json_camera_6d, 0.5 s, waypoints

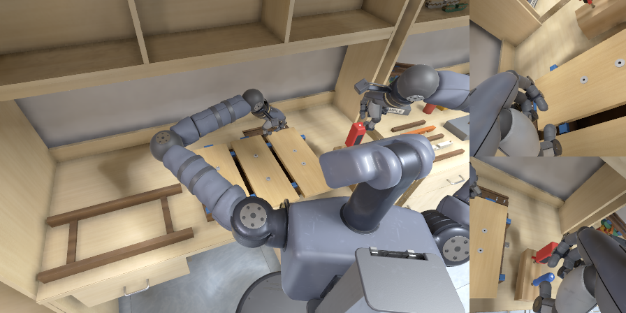R 373 -96 770, -1 69 73, 8 -72 69, 10, tips 18 29 106, 18 65 108, 6 43 74, -10 40 66, -22 39 59. L 149 -91 1044, -3 63 77, -85 40 -36, 9, tips 17 -30 107, 18 -65 107, 6 -43 74, -9 -40 66, -22 -39 59. Base. Camera 1624, 1 -69 -72
{"right": {"position": [0.373, -0.096, 0.770], "rotation": [-0.996, -0.067, 0.052, 0.084, -0.723, 0.686], "gripper": 0.010, "thumb": [0.018, 0.029, 0.106], "index": [0.018, 0.065, 0.108], "middle": [0.006, 0.043, 0.074], "ring": [-0.010, 0.040, 0.066], "little": [-0.022, 0.039, 0.059]}, "left": {"position": [0.149, -0.091, 1.044], "rotation": [0.534, 0.664, -0.524, -0.845, 0.399, -0.356], "gripper": 0.009, "thumb": [0.017, -0.030, 0.107], "index": [0.018, -0.065, 0.107], "middle": [0.006, -0.043, 0.074], "ring": [-0.009, -0.040, 0.066], "little": [-0.022, -0.039, 0.059]}, "base": [0.000, 0.000, 0.000]}

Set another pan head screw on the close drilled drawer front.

{"right": {"position": [0.374, -0.096, 0.770], "rotation": [-0.996, -0.067, 0.051, 0.084, -0.723, 0.686], "gripper": 0.010, "thumb": [0.017, 0.029, 0.106], "index": [0.018, 0.065, 0.108], "middle": [0.006, 0.043, 0.074], "ring": [-0.010, 0.040, 0.066], "little": [-0.021, 0.039, 0.059]}, "left": {"position": [0.176, -0.178, 1.133], "rotation": [0.737, 0.539, -0.407, -0.676, 0.572, -0.465], "gripper": 0.009, "thumb": [0.017, -0.030, 0.107], "index": [0.018, -0.065, 0.107], "middle": [0.006, -0.044, 0.074], "ring": [-0.010, -0.040, 0.066], "little": [-0.021, -0.039, 0.059]}, "base": [0.000, 0.000, 0.000]}
